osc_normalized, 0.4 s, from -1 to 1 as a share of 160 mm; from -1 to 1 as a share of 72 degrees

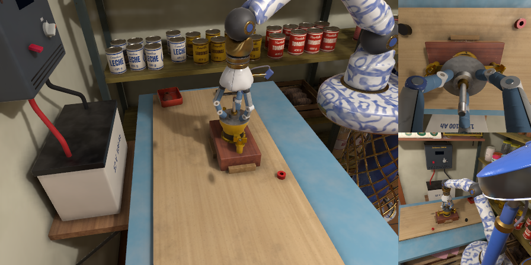R 592 166 153, 2 -2 -100, 50 87 -1, 44, tips 0 -30 147, 26 14 147, -27 15 147. Base. Camera 771 828 593, -9 -80 -60, -99 14 -5

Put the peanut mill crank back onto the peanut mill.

[0.002, 0.001, 0.254, 0.000, 0.000, 0.000, 0.41, 0.000, 0.019, 0.000, -0.017, -0.006, -0.001, 0.021, -0.005, 0.000, 0.000, 0.000, 0.000]
